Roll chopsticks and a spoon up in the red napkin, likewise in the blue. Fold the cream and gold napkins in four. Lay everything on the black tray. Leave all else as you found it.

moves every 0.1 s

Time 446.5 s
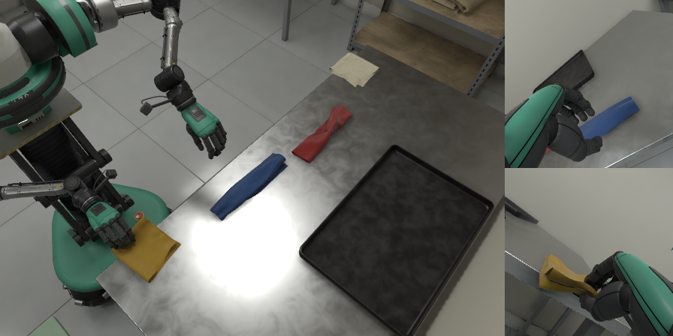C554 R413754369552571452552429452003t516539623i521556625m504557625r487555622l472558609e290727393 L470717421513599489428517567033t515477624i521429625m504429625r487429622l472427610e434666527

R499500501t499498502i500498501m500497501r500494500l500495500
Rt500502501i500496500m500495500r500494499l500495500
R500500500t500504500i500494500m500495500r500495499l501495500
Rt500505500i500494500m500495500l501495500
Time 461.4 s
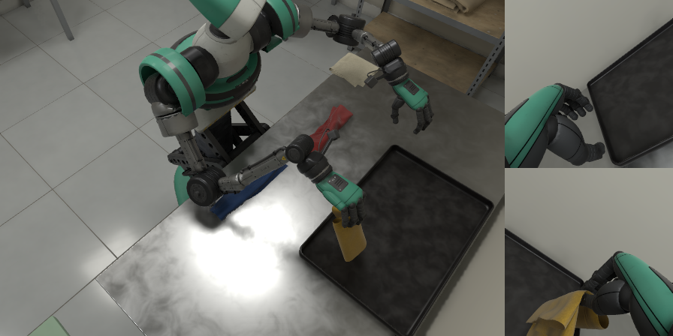C554 R564711364531591471567458439000t514538626i520551626m505552627r487547621l473548609e469733400 L616715443513598488427517567052t515486624i521420625m504420625r488419622l473417610e584705543

hold
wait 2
Re494494490
R500499501e485485476
Re480477469
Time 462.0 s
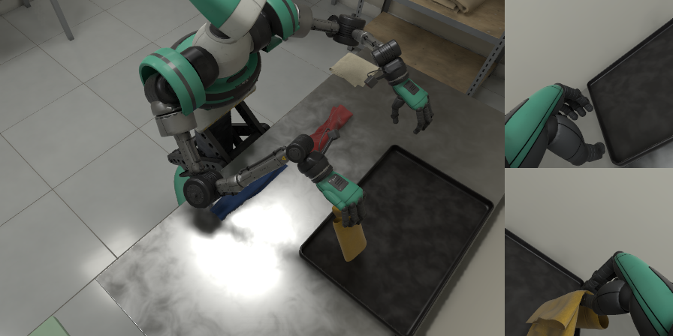C554 R564711365531590471567457439000t514538626i520551626m505552627r487547621l473548609e466730395 L616715443513598488427517567052t515486624i521420625m504420625r488419622l473417610e585705543

Re479472469
R500499500e480469471
Re482468474
Re484467478
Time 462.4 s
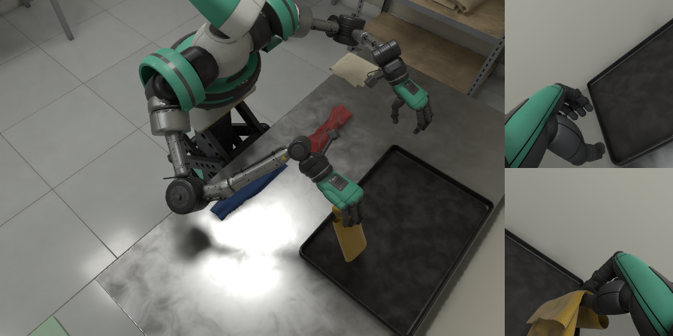C554 R564711365531590471566457439000t514538626i520551626m505552627r487547621l473548609e457718383 L616715443513598488427517567052t515486624i521420625m504420625r488419622l473417610e584705543

Re486466481
Re488466483
Re489466486
Re491468489
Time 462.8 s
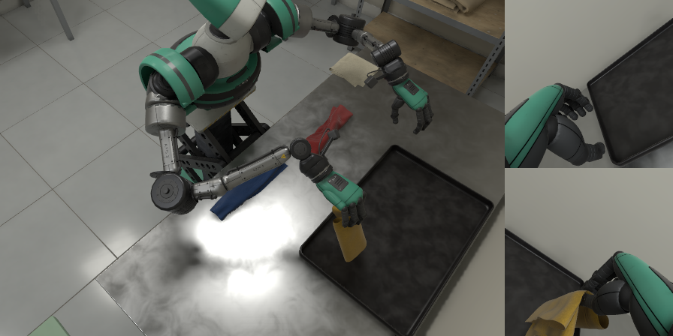C554 R564711364531590471566457439000t514538626i520551626m505552627r487547621l473548609e452703376 L616715443513598488427517567052t515486624i521420625m504420625r488419622l473417610e584705543

hold
Re498493498
hold
hold
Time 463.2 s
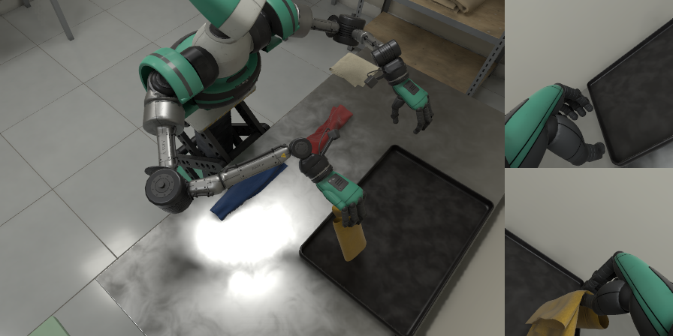C554 R564711364531590471566457439000t514538626i520551626m505552627r487547621l473548609e451698374 L616715443513598488427517567052t515486624i521420625m504420625r488419622l473417610e584705543

hold
hold
hold
hold
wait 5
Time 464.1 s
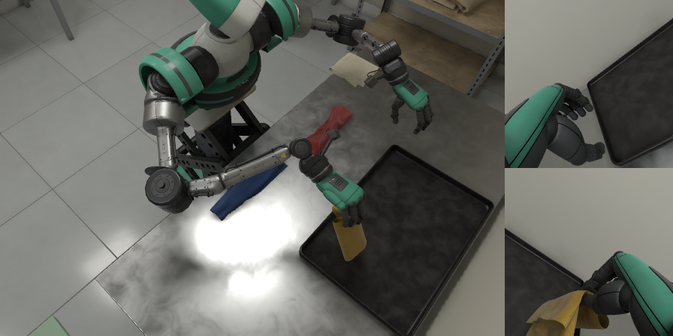C554 R564711364531590471567457439000t514538626i520551626m505552627r487547621l473548609e451698374 L616715443513598488427517567052t515486624i521420625m504420625r488419622l473417610e584705543

R509500495500502499500
R519500490499504499500
R523500488498504499500
R523500488498504498500
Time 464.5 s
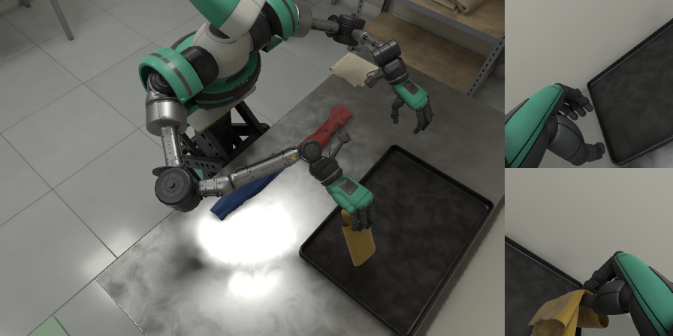C554 R571711361531590469563456436000t514538626i520551626m505552627r487547621l473548609e458698376 L616715443513598488427517566052t515486624i521420625m504420625r488419622l473417610e584705543

R521500488499505498500
R520500488498505498500
R520500489498505498500e520497506
R519501489498505498500e519496506
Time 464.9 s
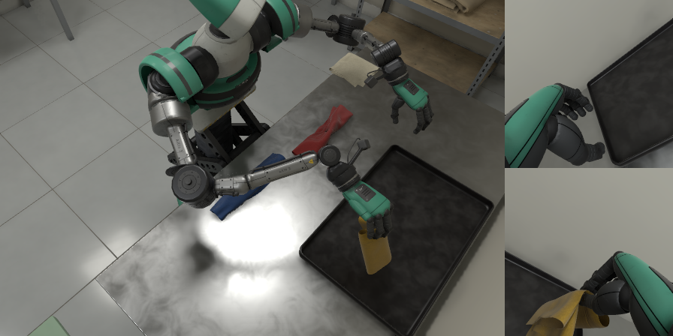C554 R580712356531588465558453433000t514538626i520551626m505552627r487547621l473548609e467698378 L616715443513598488427517567052t515486624i521420625m504420625r488419622l473417610e584705543

R518501489498504498500
R517503490498504498500
R516504490498505498500
R516504490497505498500
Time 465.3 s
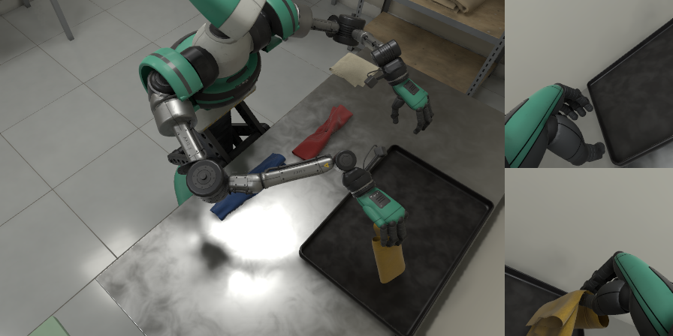C554 R588713351530587460552450431000t514538626i520551626m505552627r487547621l473548609e475698382 L616715443513598488427517567052t515486624i521420625m504420625r488419622l473417610e584705543

R516506490497505499500
R516507490497505499500
R515508491497504498500
R514509491497504498500
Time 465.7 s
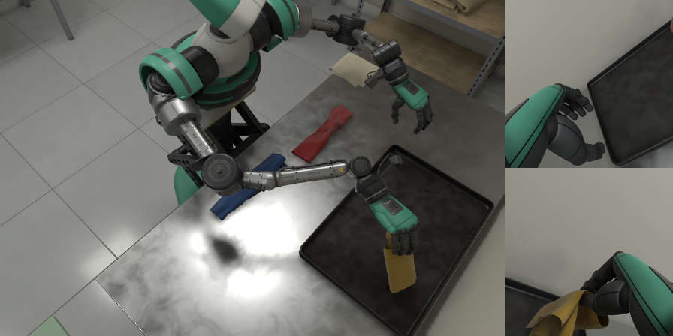C554 R595716346529584454546446430000t514538626i520551626m505552627r487547621l473548609e483698387 L616715443513598488427517566052t515486624i521420625m504420625r488419622l473417610e584705543

R513510491498505498500
R512509492498505498500
R507505495
hold
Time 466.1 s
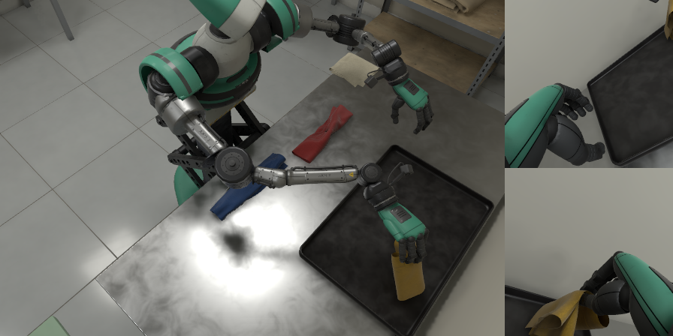C554 R600719343528582451541443428000t514538626i520551626m505552627r487547621l473548609e490698392 L616715443513598488427517567052t515486624i521420625m504420625r488419622l473417610e584705543

hold
hold
hold
hold
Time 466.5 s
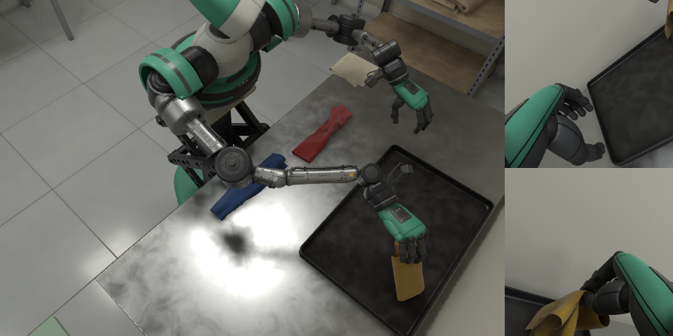C554 R599719343528582451541443429000t514538626i520551626m505552627r487547621l473548609e490698392 L616715443513598488427517567052t515486624i521420625m504420625r488419622l473417610e584705543

hold
hold
hold
hold
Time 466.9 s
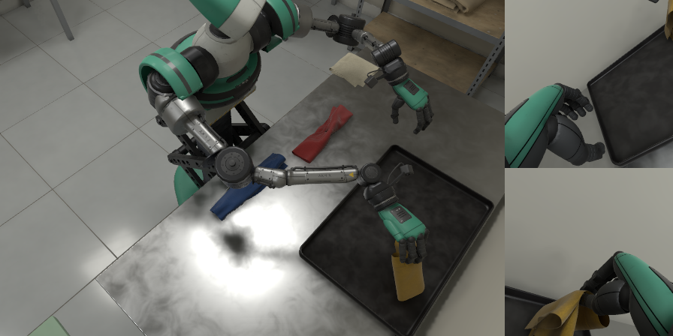C554 R599719343528582451541443429000t514538626i520551626m505552627r487547621l473548609e490698392 L616715443513598488427517567052t515486624i521420625m504420625r488419622l473417610e584705543

hold
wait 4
R512500507499500499500
R523500514499499499500
R526500517
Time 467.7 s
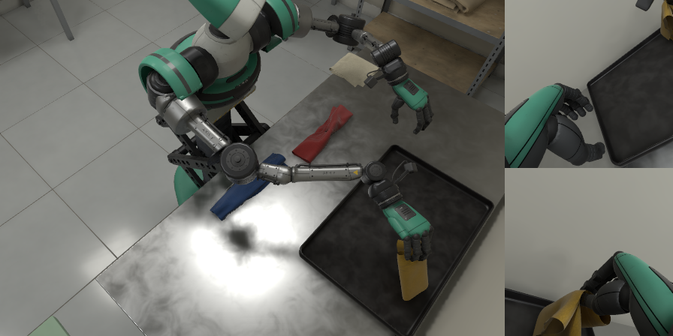C554 R604719345529582450541442429000t514538626i520551626m505552627r487547621l473548609e494697396 L616715443513598488427517567052t515486624i521420625m504420625r488419622l473417610e584705543

R522500514499499500500
R518501512
R514501509500499499500e514491516
R510501506e509491511
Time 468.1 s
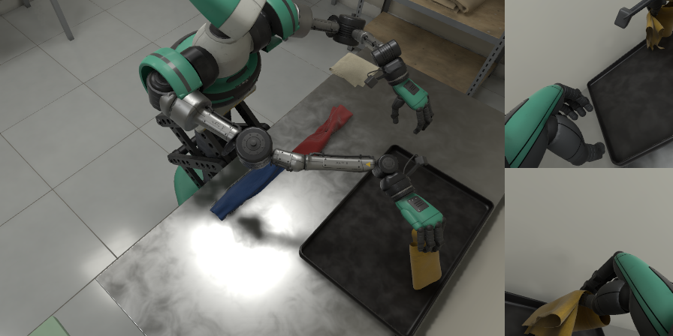C554 R613720351530581450542442430000t514538626i520551626m505552627r487547621l473548609e503694405 L616715443513598488427517566052t515486624i521420625m504420625r488419622l473417610e585705543

R505501503499499500500e504497506
R501504502499498500500
R497507499500498500500
R494511497
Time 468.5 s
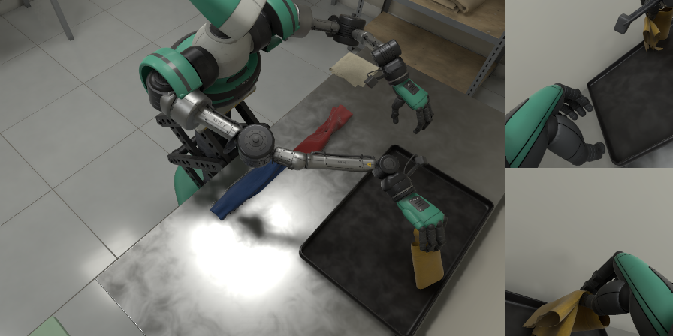C554 R614722351531581450543441432000t514538626i520551626m505552627r487547621l473548609e503694405 L616715443513598488427517567052t515486624i521420625m504420625r488419622l473417610e585705543

R492513497500499500500
R491514497500498500500
R490515496500498500500
R489513496500498500500
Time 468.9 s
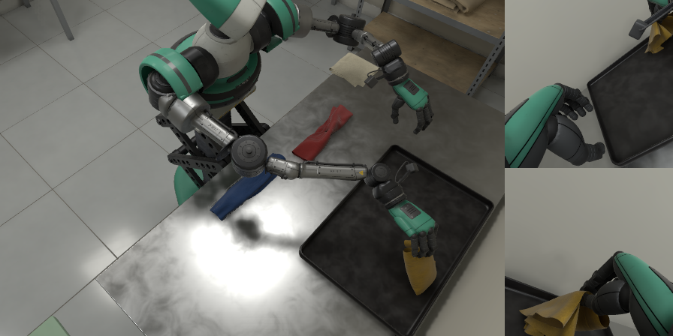C554 R610728350532581451545441433000t514538626i520551626m505552627r487547621l473548609e498699400 L616715443513598488427517567052t515486624i521420625m504420625r488419622l473417610e585705543

R488513496500498500500
R486512496500497500500
R484513497500497500500
R482512497500497500500
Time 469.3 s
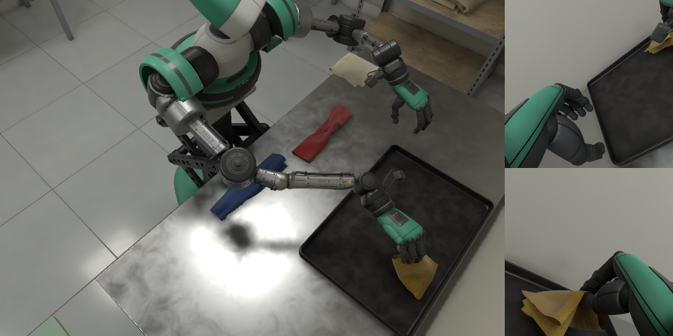C554 R604734348534581452547441434000t514538626i520551626m505552627r487547621l473548609e490703394 L616715443513598488427517567052t515486624i521420625m504420625r488419622l473417610e584705543

R482511497501497500500
R489506498
R496502499500499500500
Re499496498
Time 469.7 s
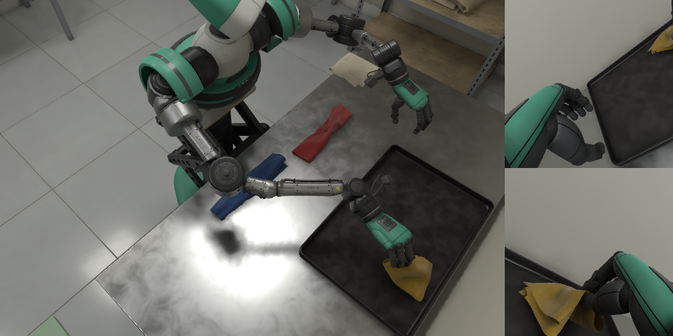C554 R599737347536581453549441436000t514538626i520551626m505552627r487547621l473548609e484706390 L616715443513598488427517567052t515486624i521420625m504420625r488419622l473417610e584705543

hold
hold
hold
hold
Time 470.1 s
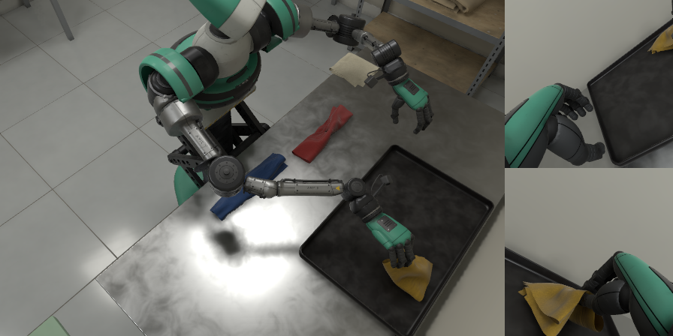C554 R599737347536581453549441436000t514538626i520551626m505552627r487547621l473548609e484704389 L616715443513598488427517567052t515486624i521420625m504420625r488419622l473417610e584705543

hold
R499500501
R494504501
R488508502501500501500
R486509501502500501500
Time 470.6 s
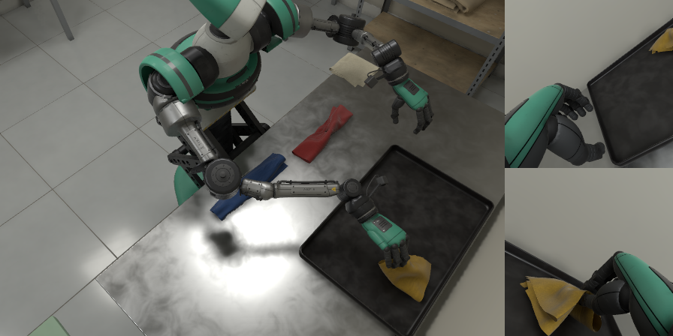C554 R596739348535582454550442435000t514538626i520551626m505552627r487547621l473548609e482706388 L616715443513598488427517567052t515486624i521420625m504420625r488419622l473417610e584705543

R487508501502500501500
R487509499502500502500
R488510498503500502500
R489510497503500502500
